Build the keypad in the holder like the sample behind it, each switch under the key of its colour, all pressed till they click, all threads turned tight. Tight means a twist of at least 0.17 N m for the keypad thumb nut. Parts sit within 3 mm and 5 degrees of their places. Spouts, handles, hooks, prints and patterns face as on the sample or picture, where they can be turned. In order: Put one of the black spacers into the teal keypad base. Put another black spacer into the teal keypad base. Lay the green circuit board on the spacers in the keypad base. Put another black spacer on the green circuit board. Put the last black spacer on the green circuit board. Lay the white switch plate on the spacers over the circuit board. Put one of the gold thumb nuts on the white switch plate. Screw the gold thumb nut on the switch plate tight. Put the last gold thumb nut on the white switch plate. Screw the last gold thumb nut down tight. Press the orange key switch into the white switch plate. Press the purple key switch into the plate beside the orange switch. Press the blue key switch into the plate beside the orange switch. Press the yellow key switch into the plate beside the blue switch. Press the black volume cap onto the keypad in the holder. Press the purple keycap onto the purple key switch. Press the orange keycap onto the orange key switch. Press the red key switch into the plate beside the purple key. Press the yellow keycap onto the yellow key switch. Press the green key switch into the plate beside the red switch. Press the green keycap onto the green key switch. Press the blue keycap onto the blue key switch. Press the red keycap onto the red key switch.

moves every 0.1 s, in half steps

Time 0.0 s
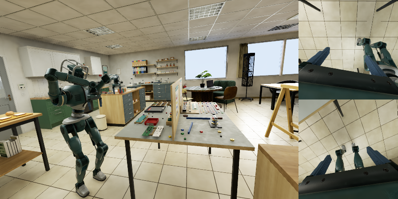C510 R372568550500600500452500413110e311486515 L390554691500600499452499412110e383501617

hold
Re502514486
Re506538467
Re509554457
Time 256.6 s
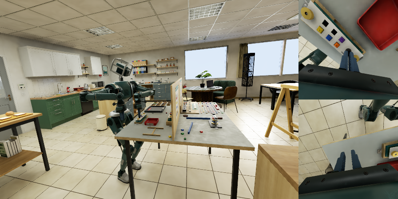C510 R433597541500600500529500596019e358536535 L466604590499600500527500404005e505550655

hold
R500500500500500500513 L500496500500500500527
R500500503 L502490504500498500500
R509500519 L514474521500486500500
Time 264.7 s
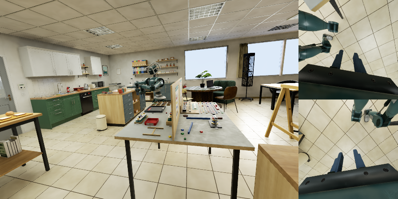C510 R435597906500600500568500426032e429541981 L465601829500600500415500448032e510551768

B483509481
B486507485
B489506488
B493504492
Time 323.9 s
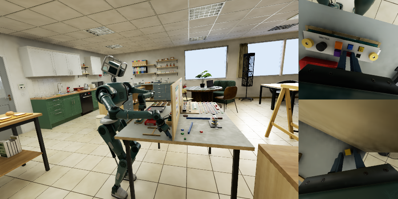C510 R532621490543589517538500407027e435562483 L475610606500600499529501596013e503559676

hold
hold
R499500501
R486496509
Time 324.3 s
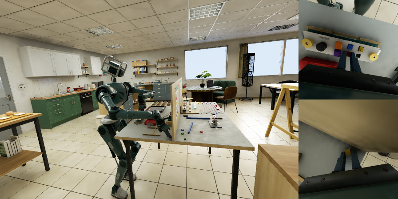C510 R532621490543589517538500407018e434562483 L475610606500600499529501596013e503559676

R472494518
R461496524
R459500527
R466506523
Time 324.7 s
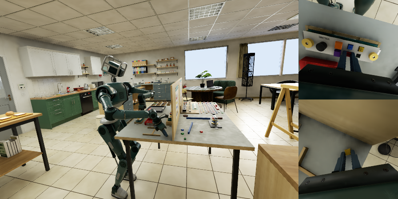C510 R525620495543589517537500407018e428562479 L475610606500600499529501596013e503559676

R477508517
R489506509
R496502504
hold
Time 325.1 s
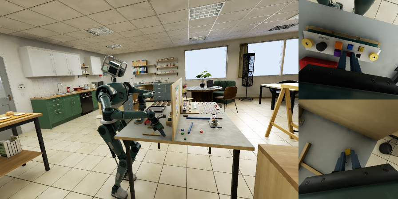C510 R522621497543588517538500407018e425562478 L475610606500600499529501596013e503559676

hold
R500502500500500500514
hold
hold
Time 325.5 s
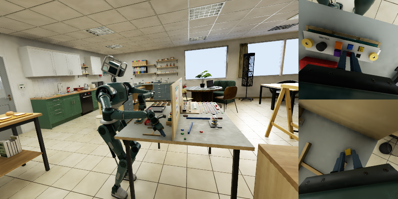C510 R522621497543588517538500407027e425563478 L475610606500600499529501596013e503559676

hold
R500496500499500501500
R501484499496500510500
R501474499492498517500
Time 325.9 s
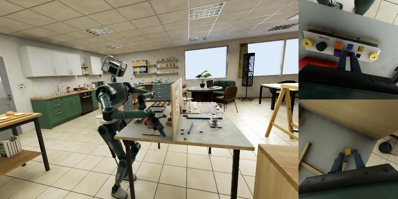C510 R522620497542589517538500407032e426562478 L475610606500600499529501596013e503559676

R503476500490498526500
R501486501487500532500
R503490500485500535500
R503492500485500535500
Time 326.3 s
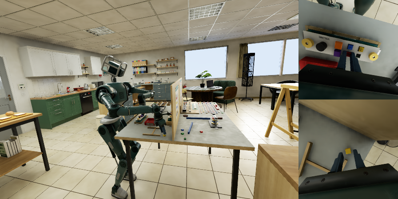C510 R523616497521597509538500408032e437558483 L475610606500600499529501596013e503559676

R503492500485500535500
R500492500487500532500
R500494500490500520500
R500498500496500507500
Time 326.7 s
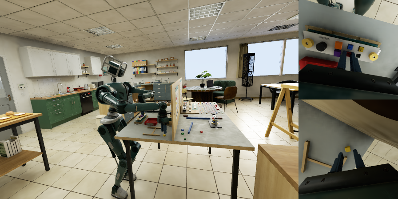C510 R523614497501600501538500408032e448554490 L475610606500600499529501596013e503559676

hold
hold
R503516503
R504532504
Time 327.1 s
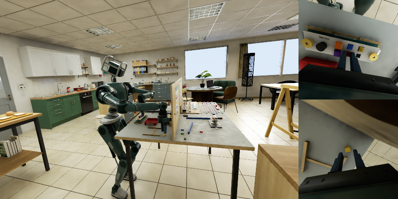C510 R523615497500600500538500408032e449554491 L475610606500600499529501596013e503559676

R503540503
R503534500
R501520501
R501506501
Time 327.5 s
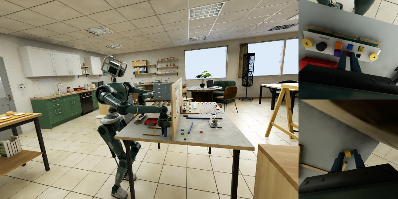C510 R523622498499600500538500408032e450557493 L475610606500600499529501596013e503559676

hold
hold
R500500500500502500468 L500502500501500501510
L500502500501500501506
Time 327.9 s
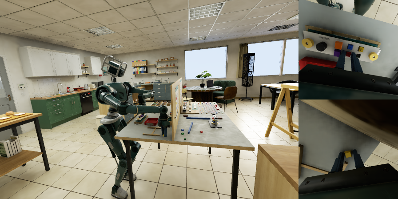C510 R523622498500600500538500407025e450557493 L475610606500600500529500596022e503559676

R500500500500500500500 L500502500500500500500
hold
hold
hold
R500486500500496500500 L500492500
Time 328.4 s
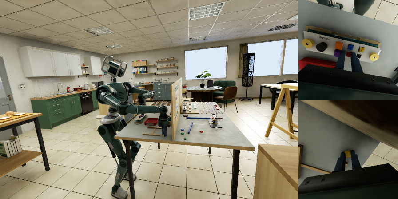C510 R523622498500600500538500408018e450557492 L475610606500600500529500596019e503559676

R500460500500488500500 L500476500
R496440507500478500500 L506460511
R492432517500470500500 L514452535
R484438532500464500500 L527458565
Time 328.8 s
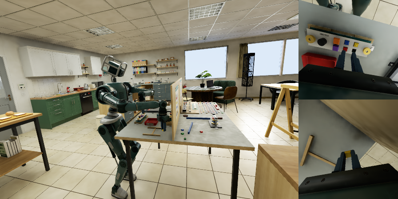C510 R523611499500600500551500414018e449553490 L476604609500600500529500596019e503555680

R478448548500460500500 L536474588
R473466559500460503500 L541486597
R470480565500462503500 L543492602
R469494569501462501500 L541492600
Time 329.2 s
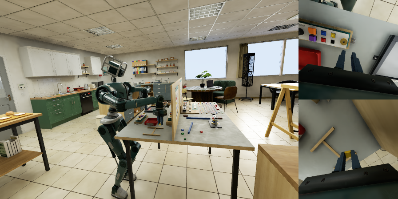C510 R517603513499600500575500434018e447550488 L486599631500600499529501596019e491548704

R468500571500460500500e497498497 L541492603
R469500569500460500500 L540490602
R469500569500462500500 L541492603
R468502571501462501500 L541492603
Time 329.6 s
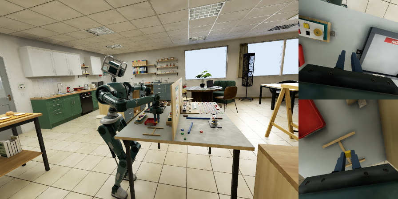C510 R511603527500600499591500458018e447550488 L494598652500600499529501596019e471541722

R468500571501462501500 L541492600
R469500569501462501500 L536492588
R469500569500460500500 L532492575
R469502569500460500500 L521496551
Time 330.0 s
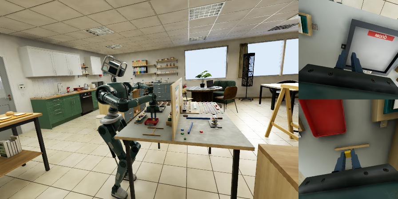C510 R504603542500600500599500485018e449551490 L502596669500600499529501596019e457536728

R469500572500460500500 L510498525
R469500569501462501500
R469500569501462501500
R469500569500462500500
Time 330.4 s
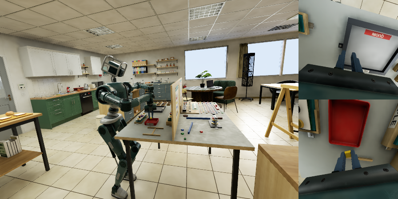C510 R498603557499600500599501513018e454552495 L502596671500600500529500596019e455535729

R469500569500460500500
R469500569500460500500
R469500569500462500500
R470500571500462500500
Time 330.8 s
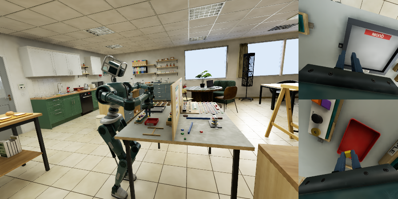C510 R491603572499600500591501541018e459553503 L502596671500600500529500596019e455535729

R470500571501462501500
R469500569501462501500
R469500569500462500500
R469500569500460500500
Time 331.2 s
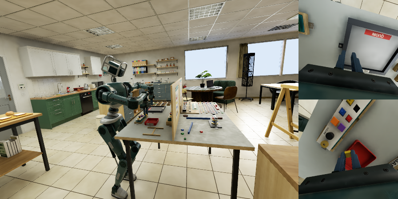C510 R485603587499600500576501565018e465554513 L502596671500600500529500596019e455535729

R469500569500460500500
R470500571500460500500
R470500571501462499500
R469502569503462500500
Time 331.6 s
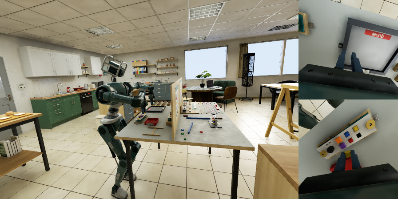C510 R480603600499600500558501582018e470553526 L502596671500600500529500596019e455535729

R469502569501462501500
R470506565500464500500
R473512559500464500500
R482512543500474500500
